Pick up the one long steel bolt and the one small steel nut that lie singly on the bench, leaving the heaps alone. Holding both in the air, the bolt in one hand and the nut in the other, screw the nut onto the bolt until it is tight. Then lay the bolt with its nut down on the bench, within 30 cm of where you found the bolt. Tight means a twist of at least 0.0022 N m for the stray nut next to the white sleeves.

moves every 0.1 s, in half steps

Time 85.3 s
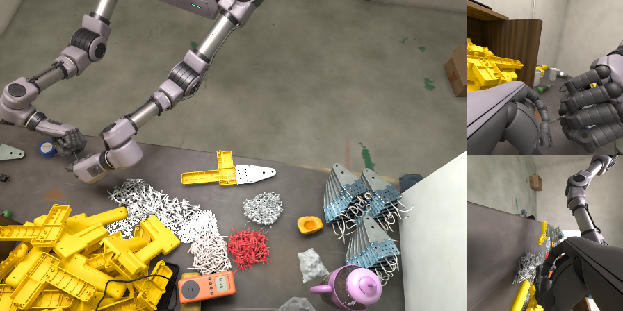C564 R375749369528565429595492531000t515536608i521554610m505544567r488541559l473539554e378724462 L376755365441568544567510574000t516461608i521449609m505455564r488457557l472460552e462729431

Rt500501500i500499500l500500499
Rt500499500i500501500l500500501
R500500500l500500501
Rt500499500i500501500
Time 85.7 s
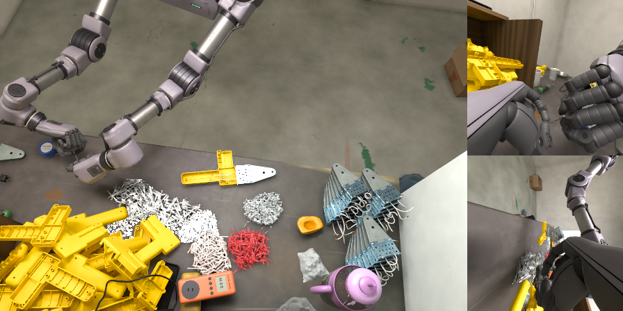C564 R375749369528565429595492531000t515535608i522555610m505544567r488541559l473539555e378724462 L376755365441568544567510574000t516461608i521449609m505455564r488457557l472460552e462729431

Rt500499500i500501500
Rt500496500i500503500
Ri500503500
Rt500498500i500504500m500500502r500500502l500500501
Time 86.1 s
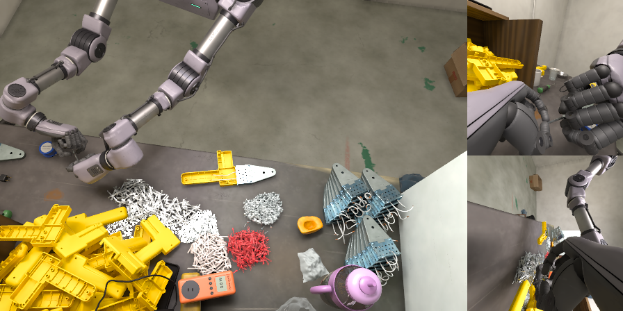C564 R375749369528565429595492531004t515532608i522558610m505544567r488541559l473539555e378724462 L376755365441568544567510574000t516461608i521449609m505455564r488457557l472460552e462729431

Rm500500504r500499504l500499503
R500500500502504494500t501501500m500500505r500499505l500499504
R498500499513530469500m500500505r500499504
R496500499524558439500r500500503l500500502
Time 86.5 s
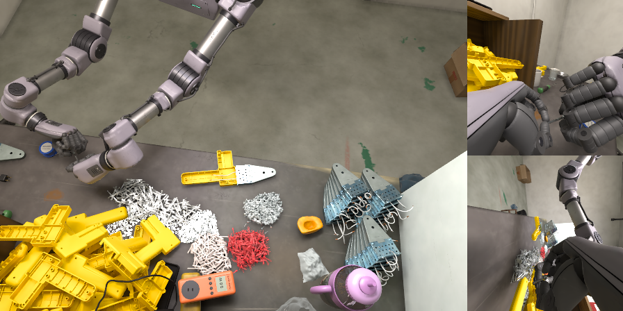C564 R375749368528565430596482522004t515532608i522560610m505543572r489540564l473538558e377726464 L376755365441568544567510574000t516461608i521449609m505455564r488457557l472460552e462729431

R497502503529572423500m500500502r500500502
R497502503531574420500
R497500501528572421500
R496500499528572421500
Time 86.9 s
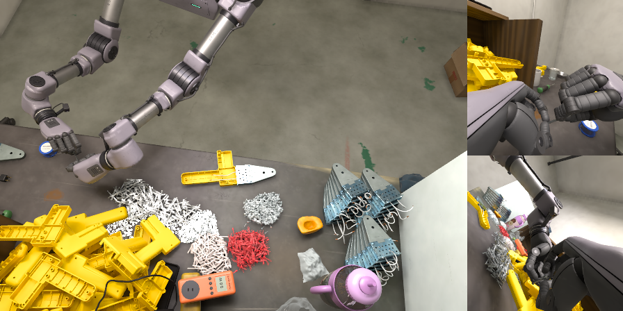C564 R374750369528566430560431458004t515533608i522560610m505543574r489540566l473538559e380744479 L376755365441568544567510574000t516461608i521449609m505455564r488457557l472460552e462729431

R498502499528572421500
R499504502529574419500
R501502503528574421500
R499500502528570427500t500502500i500498500
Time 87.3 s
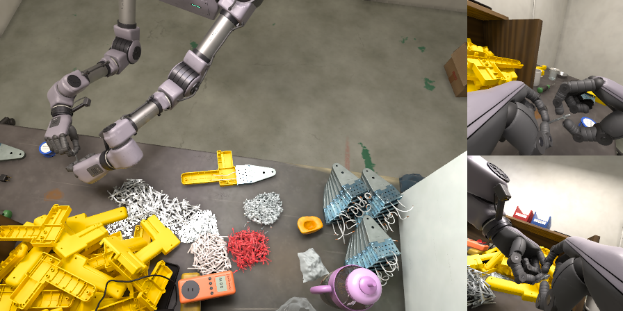C564 R374750369529565430484431429004t515533608i522560610m505543574r489540566l473538559e399756487 L376755365441568544567510574000t516461608i521449609m505455564r488457557l472460552e462729431

R499498502515544457500t500505500i500495500
R498498499505518485500i500495500
Rt500504500i500495500
Rt500498500i499494500
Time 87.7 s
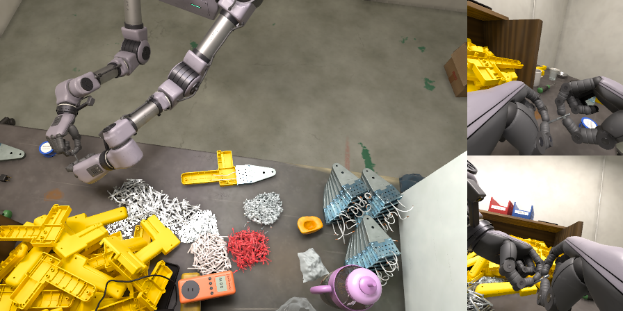C564 R373750369528565430466438429000t515537609i522555610m505543574r489540566l473538559e408757486 L376755365441568544567510574000t516461608i521449609m505455564r488457557l472460552e462729431

R502500501t501500499i500498498
R502500501498496506500t501503498i500498497m500500497r500500497l500500498
R501500498488470534500
R499498497475442563500t501505498i500497499m500500497r500500497l500500497
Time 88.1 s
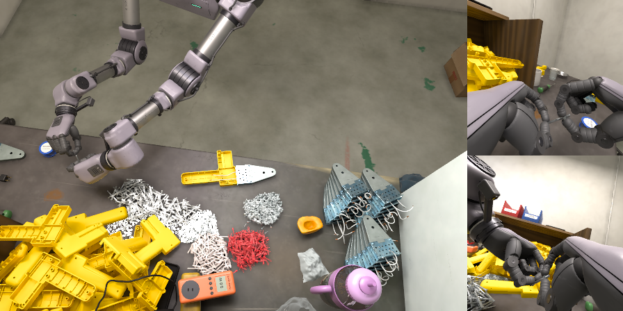C564 R374750369528566430488430430000t516536608i522554609m505543571r489540563l473538557e404757487 L376755365441568544567510574000t516461608i521449609m505455564r488457557l472460552e462729431

R496496499469428576500t500504499m500500497r500500497
R498494499468426578500m500500497l500500498
R503494499467424580500m500500497r500501497l500501498
R504496499468426578500m500500497
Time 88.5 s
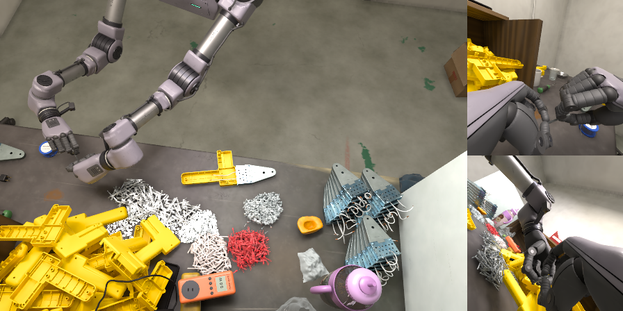C564 R374750369527565429562432461000t515537608i521554610m505544568r489541560l473538555e383748482 L376755365441568544567510574000t516461608i521449609m505455564r488457557l472460552e462729431

R503496499470426578500
R502496501470426578500
R504498501470426578500
R506500502474430573500
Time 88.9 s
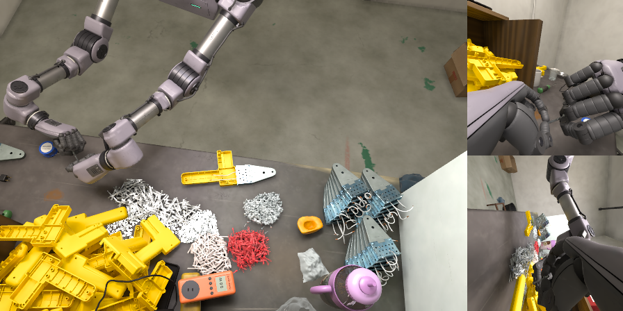C564 R374749369527564428596478517000t515537608i521554610m505544566r488541559l473539554e377731467 L376755365441568544567510574000t516461608i521449609m505455564r488457557l472460552e462729431

R504498501486456546500
R502498501496482518500
hold
hold
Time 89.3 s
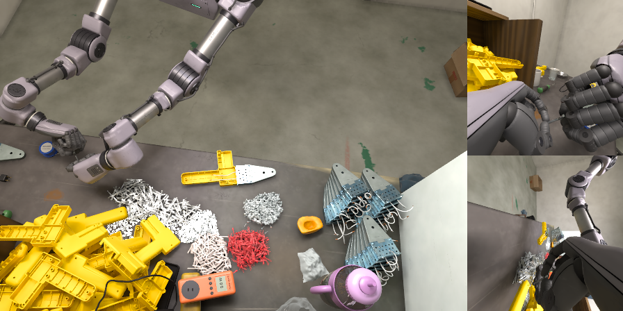C564 R375749369528565429595492531000t515537608i521554610m505544566r488541559l473539554e378724462 L376755365441568544567510574000t516461608i521449609m505455564r488457557l472460552e462729431

Rt501503499l500500499
Rt500501500i500499500l500500499
Rt500499500i500501500l500500501
Rl500500501
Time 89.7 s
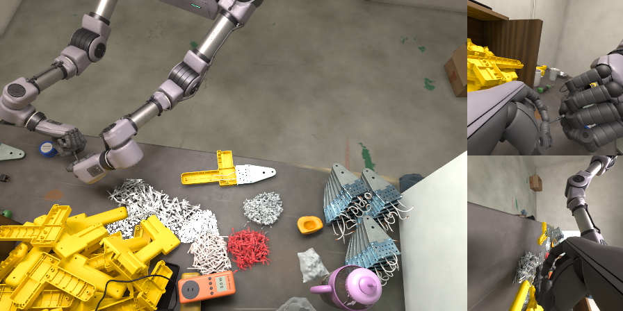C564 R375749369528565430595492531000t515536609i522555610m505544566r488541559l473539554e378724462 L376755365441568544567510574000t516461608i521449609m505455564r488457557l472460552e462729431

Rt500499500i500501500
Rt500499500i500501500
Rt500497500i500503500
Rt500496500i500504500
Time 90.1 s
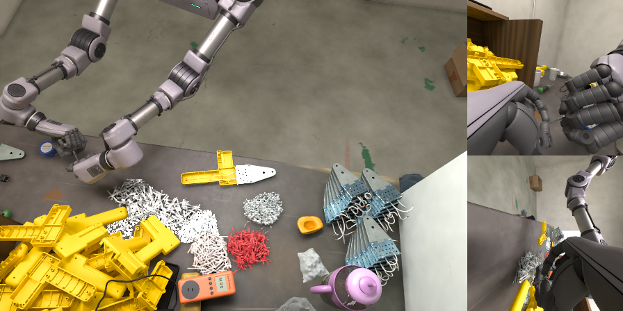C564 R375749369528565430595492531001t515534608i522557610m505544566r488541559l473539555e378724462 L376755365441568544567510574000t516461608i521449609m505455564r488457557l472460552e462729431

Rt500497500i500504500m500500502r500500501l500500501
Rt500499500m500500505r500499504l500499503
R500500500502506494500t501501500m500500506r500499505l500499504
R498500499511532468500t501501500m500500505r500499505
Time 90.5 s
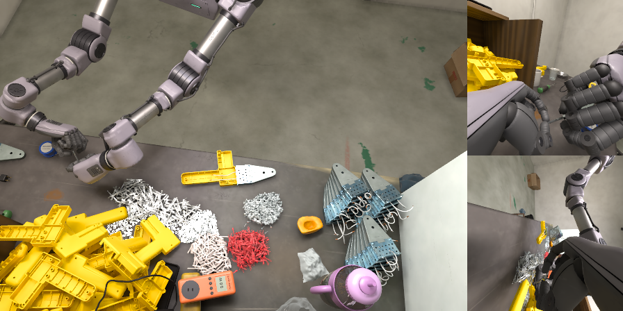C564 R375749369528565429596487526004t515532608i522560610m505543571r489540563l473538558e378724462 L376755365441568544567510574000t516461608i521449609m505455564r488457557l472460552e462729431

R496500501524558439500m500500503l500500502
R495500502529570423500m500500502r500500502
R497500501530572422500
R497502501529574419500
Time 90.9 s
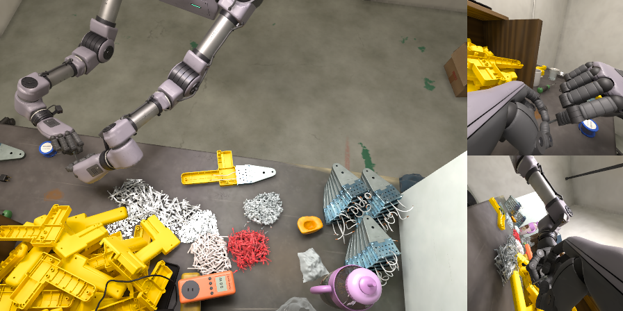C564 R374749369527566430574439471004t515533608i522560610m505543574r489540566l473538559e378740475 L376755365441568544567510574000t516461608i521449609m505455564r488457557l472460552e462729431

R497502501529574419500
R497504501529574419500
R499502502528572423500
R500502500528576421500
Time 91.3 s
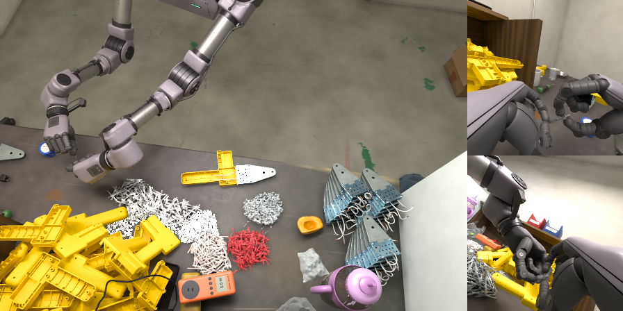C564 R373750369529566430504426432004t515533608i522560610m505543574r489540566l473538559e392754487 L376755365441568544567510574000t516461608i521449609m505455564r488457557l472460552e462729431

R500500500526570427500t500502500i500498500
R499498502516544455500t500505500i499494500
R497496501505518485500
Rt500504500i499494500
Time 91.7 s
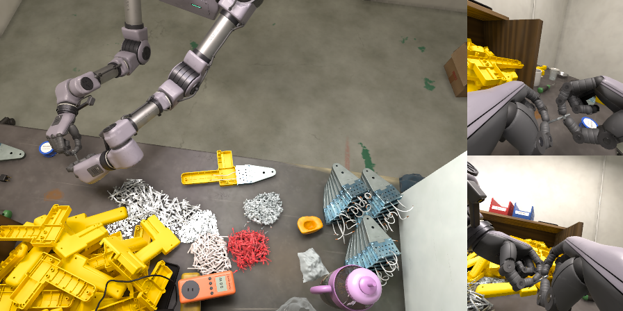C564 R373750370528565429466438430000t515536609i522555610m505543574r489540566l473538559e408757487 L376755365441568544567510574000t516461608i521449609m505455564r488457557l472460552e462729431

Rt500499500i500496499
Rt501501499i500497498m500500499r500500499 Lt500497499
R503502499498496506500t501502498m500500497r500500497l500500497
R501502498489470532500t501505498i500497498
